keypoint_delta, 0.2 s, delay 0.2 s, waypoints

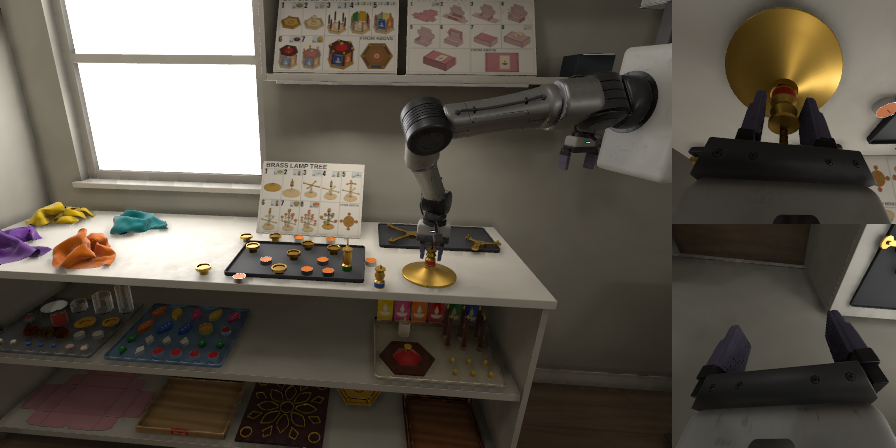R 870 264 1354, 0 100 0, -98 0 -19, 94. L 304 494 1076, 0 100 0, -95 0 31, 41. Base. Camera 570, 0 35 94, 100 -1 0

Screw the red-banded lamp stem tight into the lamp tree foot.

R500500499500500502500500500 L502499501508501444489501555 B500500500
